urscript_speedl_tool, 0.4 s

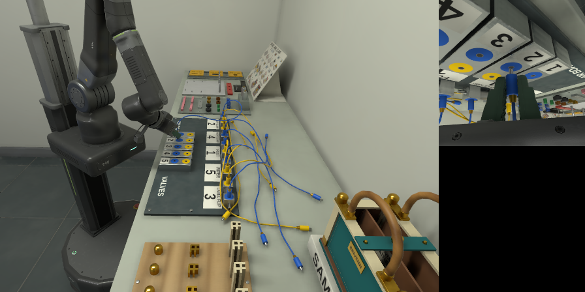R -150 501 880, 43 73 53, -77 -1 63, 12. Camera 570, 2 53 85, 100 -4 0

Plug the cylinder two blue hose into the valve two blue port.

speedl(in_tool([-0.011, 0.003, 0.009, 0.00, 0.00, 0.00]), a=5)
rq_move(255)
